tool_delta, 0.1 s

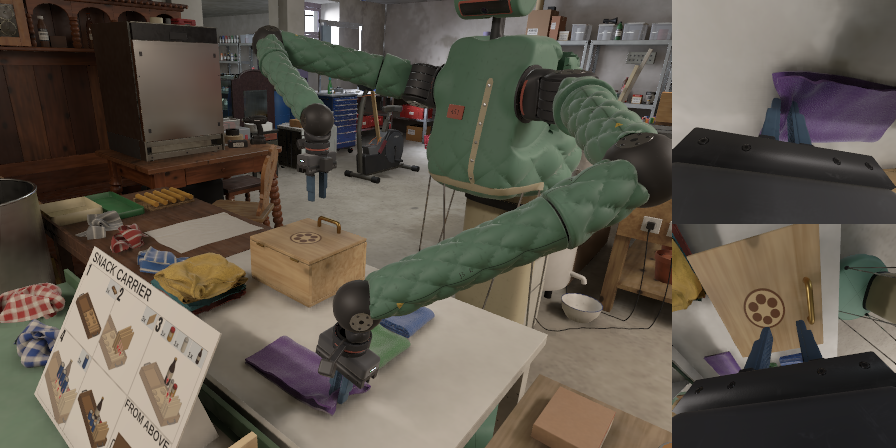R -46 362 1214, 0 100 0, 67 0 74, 34. L 18 594 687, -14 98 13, -73 -19 66, 11. Camera 616, 1 35 94, 100 -2 0

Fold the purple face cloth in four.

R500500500 L501520481506500499494
